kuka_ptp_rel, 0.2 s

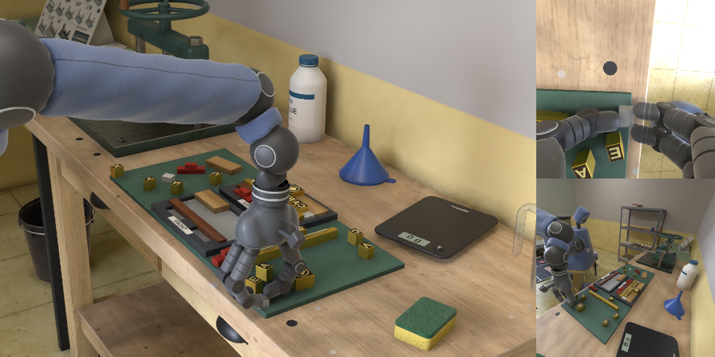R joints 25 137 -41 114 -70 37 -58, 300 -781 903, -8 4 -100, -86 50 9, 12, tips 0 -18 159, 15 17 160, -15 17 161. Torso joints 399. Base. Camera -680 -1281 1626, 81 41 -42, 45 -89 1

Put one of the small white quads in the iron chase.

PTP_REL {A1 -0.03, A2 0.11, A3 0.06, A4 -0.10, A5 -0.07, A6 0.17, A7 -0.13}
GRIP(0.0)
SET_thumb({thumb_x 0.0, thumb_y -1.7, thumb_z -1.8})
SET_index({index_x 0.0, index_y 1.4, index_z -0.3})
SET_middle({middle_x 0.0, middle_y 1.7, middle_z -1.6})
